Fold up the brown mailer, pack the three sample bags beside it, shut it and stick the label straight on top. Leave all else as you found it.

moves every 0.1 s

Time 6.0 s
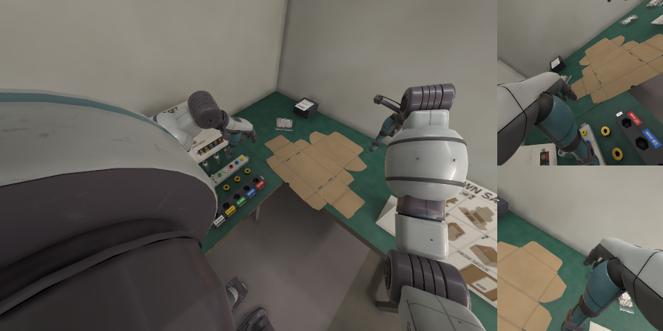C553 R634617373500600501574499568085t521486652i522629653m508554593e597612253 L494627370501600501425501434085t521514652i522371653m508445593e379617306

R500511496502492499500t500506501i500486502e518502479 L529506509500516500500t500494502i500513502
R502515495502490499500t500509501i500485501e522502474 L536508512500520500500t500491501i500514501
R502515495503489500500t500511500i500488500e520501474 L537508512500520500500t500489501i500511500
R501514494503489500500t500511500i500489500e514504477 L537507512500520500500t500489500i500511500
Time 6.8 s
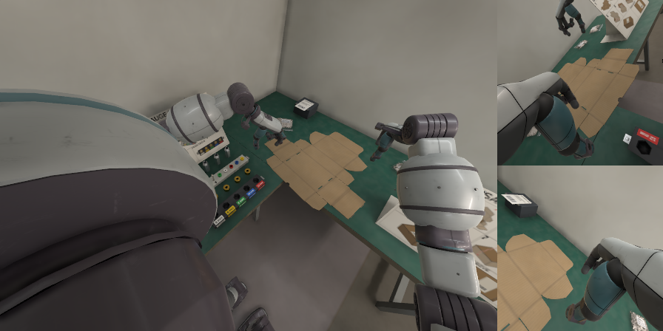C553 R634628369503600507551492586046t522510653i522598646m508554593e607616236 L524632380500600500401500485045t521490653i522402645m508445593e394606338

R501515494502489500500t501511487i501496492e510502480 L537507511500520499500t501490489i501504492
R501515494502490499500t502511490i500498500e507503482 L537507511500520499500t502490486i501502496
R500515495503490499500t501513500i502489494m500500497 L537507511499520499500t502489497i501507498m500500499
R500516495503490499500t500499499i501499497m501500500 L536507511499520499500t499502501i500500498m500501500
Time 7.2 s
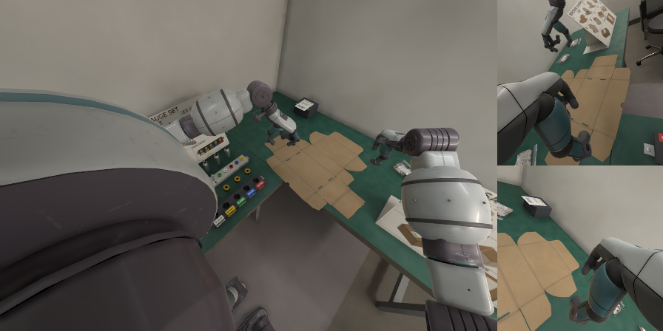C553 R634635367504599511537488592027t523525645i524590640m508555592e610617229 L539636385500600500401500515030t524477643i524407640m508445592e411607349

R500518494503490500500t500500495i500501500m500500501 L536507511500520500500t500500495m500500501
R500520494502490500500t500506494i500498502m500500499 L536507511500520500500t499496496i500502500m500500499
R501521494502490499500t499497498i499502499m500500501 L537506511500520500500t500501497i500499500m500499500
R501524496503490499500t500498498i500502499 L537506511500520500500t500500499i500500499
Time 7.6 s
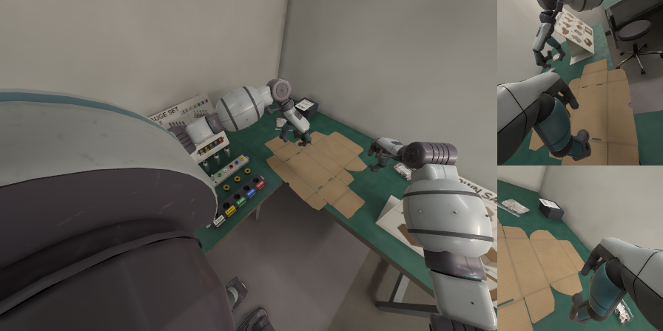C553 R634642365504599514525486596025t523526640i524590640m509555592e611620223 L553638390500600500408500540029t523477640i524408639m508445592e433610356

R500529496503491500500t500501498i500498498m500500499 L536507511500519500500t501502497i500498499m500500501
R500531496502493500500t501499496i500502499m499500500 L536510511500519500500
R500530498501495500500 L537514511501519500500t500500498
R500530500m500500501 L536524509501517500500t500500499
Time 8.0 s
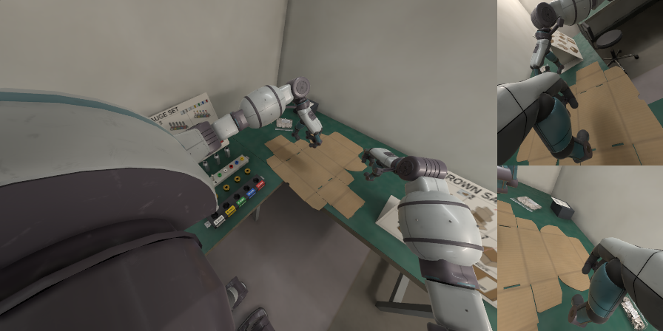C553 R634654364503599517514483598030t524523637i524593638m508554592e610623219 L568643395500600499423501564032t524478637i524406638m508445593e457609361

R499530501 L533536506501514500500
R499530501 L524547501501508500500
R499528501 L515549498501503500500
R499517500 L506533498
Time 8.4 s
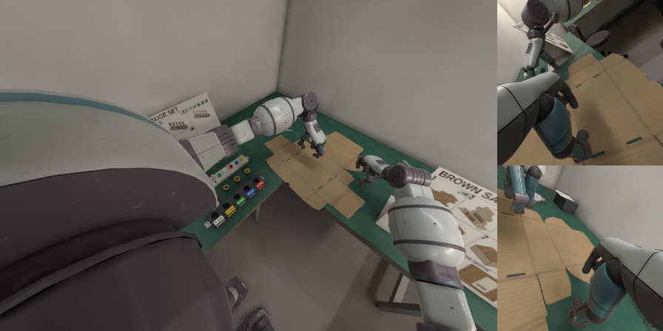C553 R634668364502599517514483598032t524522636i524595638m508554593e606626219 L579663395500600499433501574032t524478637i524406638m508445593e473611358

R499506500 L501512499
hold
R499500499
hold
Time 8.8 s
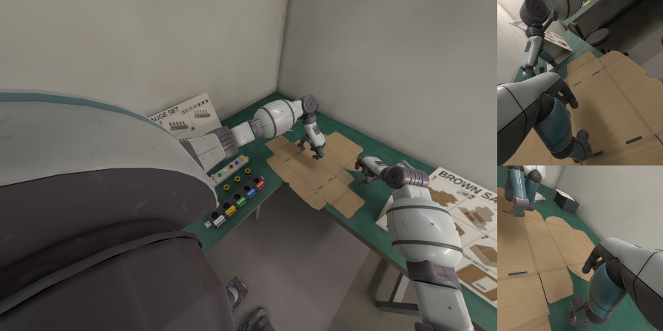C553 R634669364502599517514483598032t524522636i524595638m508554593e606626219 L579664396500600500433500574032t524478637i524406638m508445593e473612358

hold
hold
R501500500
hold
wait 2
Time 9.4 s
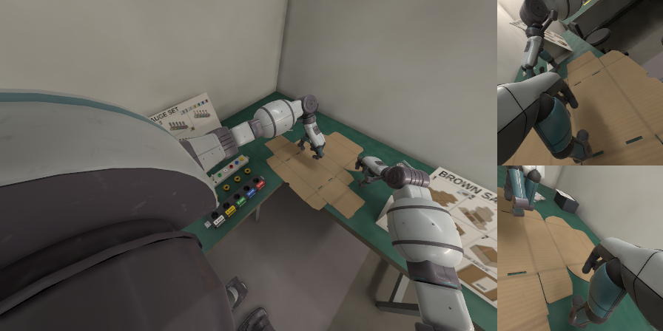C553 R634669364502599517514483598032t524522636i524595638m508554593e606626219 L579664396500600500433500574032t524478637i524406638m508445593e473612358

L498518502
R500501500 L497534503
R499508500 L497537502
R499513501 L500525501
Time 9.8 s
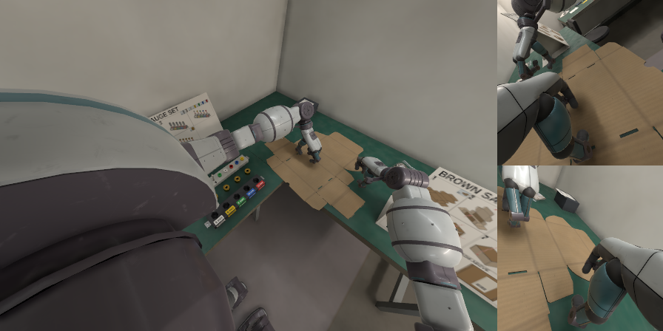C553 R634670364502599517514483598032t524522636i524595638m508554593e606626219 L578674397500600499433500574032t524478637i524406638m508445593e474615355

R499516500 L500513500
R499516500
R499512500
R500504502 Li500499501
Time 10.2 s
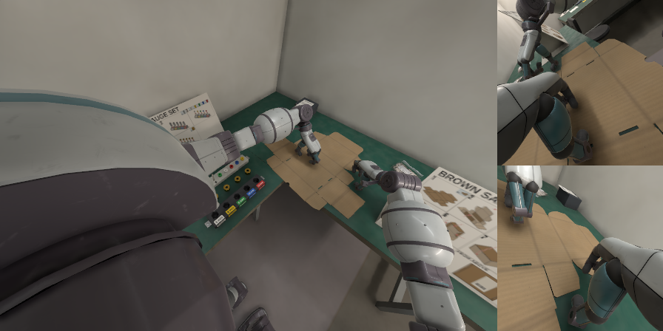C553 R634676365502599517514483598032t524522636i524595638m508554593e604628220 L579676397501600500433501574032t524478636i524406637m508445593e475615356

R499500504
R496500507 Li499498502
R495500509
R495500509
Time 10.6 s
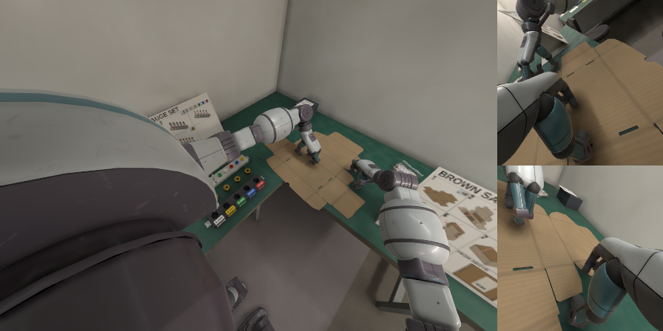C553 R632676367502599517514483598032t524522636i524595638m508554593e603628221 L579676397501600500433501574032t524478636i524406637m508445593e475615355

R498499506
R498498504 Lt500500501
R499491504 Li499497503
R499484505t502501500
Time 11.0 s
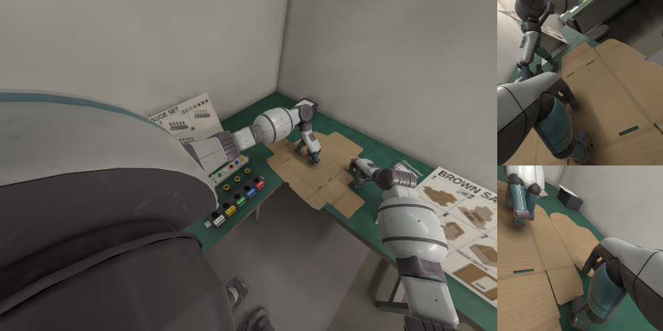C553 R631675367502599517513483598033t522521637i524595638m508554593e603628222 L579676397501600500433501574032t524478636i524407637m508445593e475615356

R498479506 Lt500500501
R496479508 L499508500i499496503
R494480511t503502499
R492481513 Li499495502
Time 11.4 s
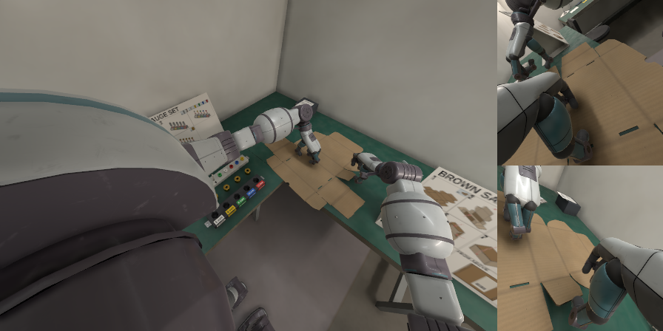C553 R630666370502598517513483598033t523521637i524595638m508554593e604626224 L579676397501600500433501574031t524478637i524407638m508445593e475615356

R490484515500500500500t503502499 Li499495502
R488486517
R488489519 Li499495502
R487492519
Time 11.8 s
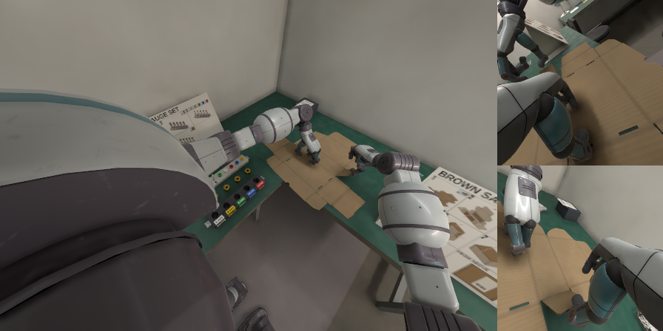C553 R625660376502599517513483598031t525523636i524595638m508554593e603624230 L579676397501600499433501574031t524478637i524406638m508445593e475615356

R487496520t499499500 Li499495502
R487500520
R486506522 Lt500502500
R485512522e490497518
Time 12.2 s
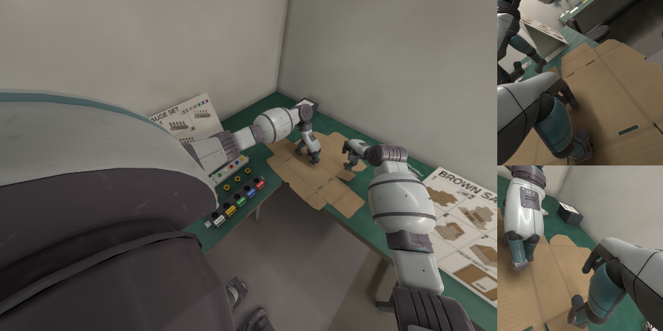C553 R620659383502599517513483598032t524522636i524595638m508554593e600623237 L579676397501600500433501574031t524477637i524406638m508445593e475615355

R486519521e489499516
R489523517e488501514 Li499494503
R491527512e488503510
R494524509
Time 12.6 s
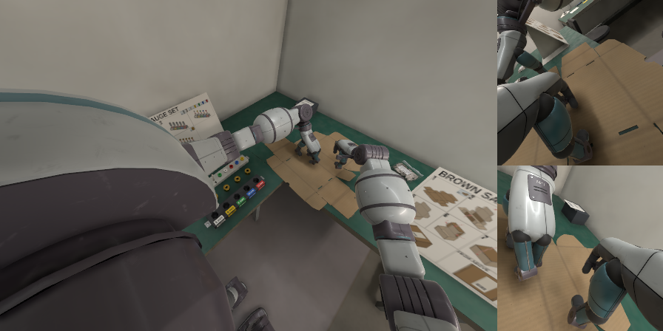C553 R614669391502599517513483598032t524522636i524595638m508554593e595622243 L579676397501600499433501574032t524478636i524406638m508445593e475615355

R497516505
R498504503 L499504500
R495483507500498500500 L499487502t501502501i499494503
R490466510499495500500 L500466505t500500501
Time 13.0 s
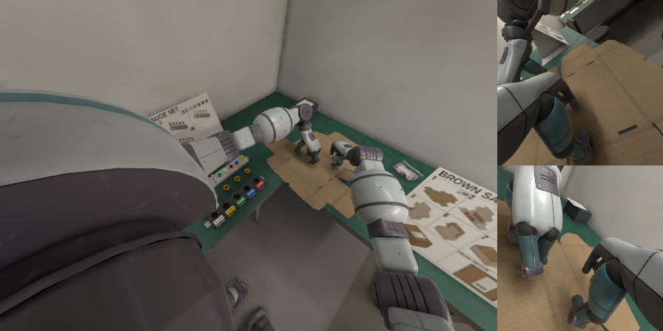C553 R611670392502599517512483598032t524522636i524595638m508554593e593622245 L578674397500600499433501574035t524479637i523402640m508445593e474615355

R489462505498490499500 L501449509t500499500i500501500
R490474495496485499500 L499449510500499500500i501504498
R493485489495483500500 L499459517499494499500i501505498
R495487489495482501500 L500469527498489498500
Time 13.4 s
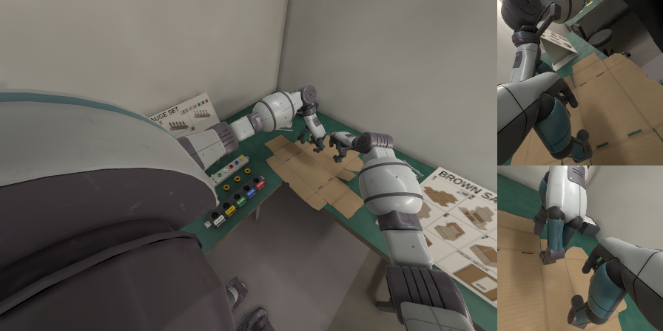C553 R608657392502599513494487599032t524522636i524595638m508554593e599616247 L578654402501600500430501572033t524478637i524404639m508445593e473609361

R495489489495482500500 L501484533497485497500
R495490489495482500500 L501497534497483496500
R494490488495482501500 L501504533498482496500
R494488487495482500500 L501505533498482495500
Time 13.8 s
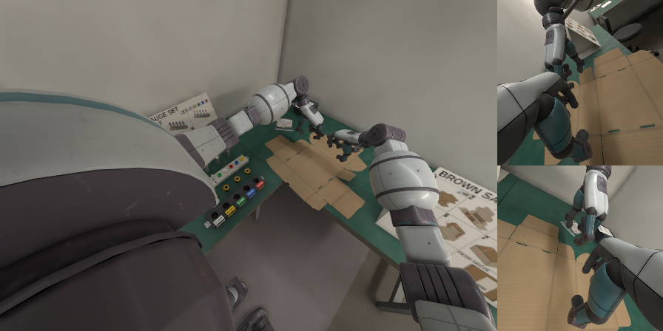C553 R605652387500600507468493595032t524522636i524595638m508554593e603611248 L579649416507600496416508553032t524478637i524405639m508445593e473606362

R491491484495483500500 L501506533498483495500
R487496481495484500500 L501510532498483496500
R482509476496488501500 L501518532499483496500
R479525474497494501500 L501529529499484496500
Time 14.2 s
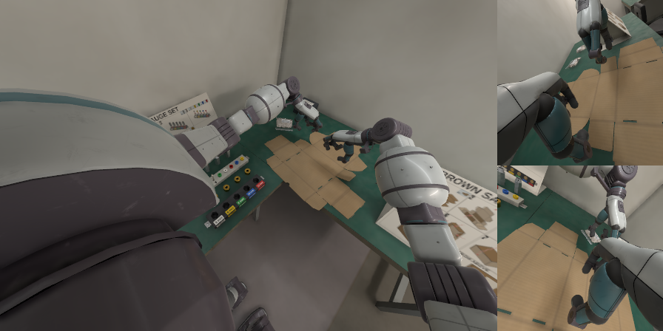C553 R600650379501600502448498586032t524522636i524595638m508554593e606609247 L579653430514599495406515531032t524478637i524405639m508445593e475606362

R484542480498498501500e495520483 L500541518500490497500
R492545492 L500545507
R499530498 L500532501
R499514499 L500514500
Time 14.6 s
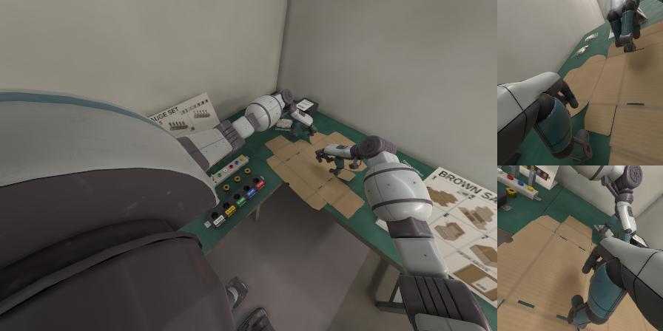C553 R595665374500600500447500585032t524522636i524595638m508554593e603616242 L579668435517598495404518522032t524478637i524405639m508445593e479609359

hold
hold
hold
hold
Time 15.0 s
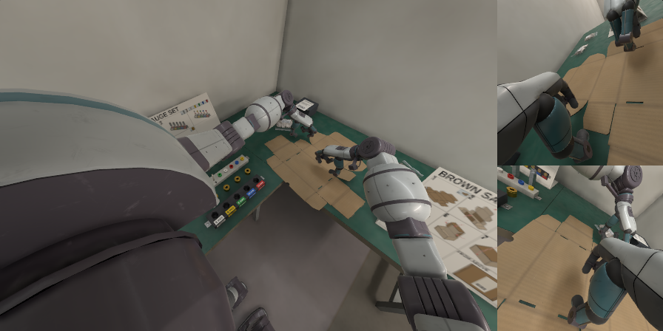C553 R595666374500600500447499585032t524522636i524595638m508554593e603616242 L580669435517598496404517522032t524478637i524405639m508445593e479609359

L501502501
R500502500
hold
L500501499
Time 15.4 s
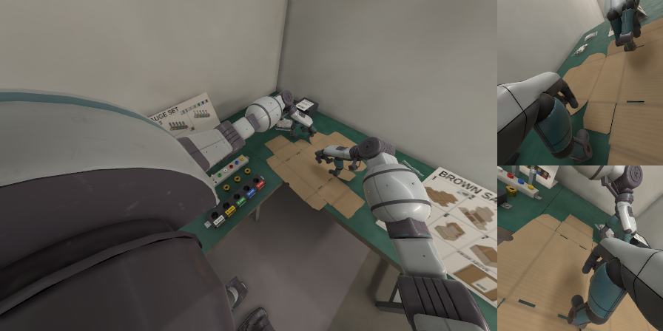C553 R595666374500600500447500585032t524522636i524595638m508554593e603616242 L580669435517598496404517522032t524478637i524405639m508445593e479609359

hold
L500501500
R500509501
R500524502
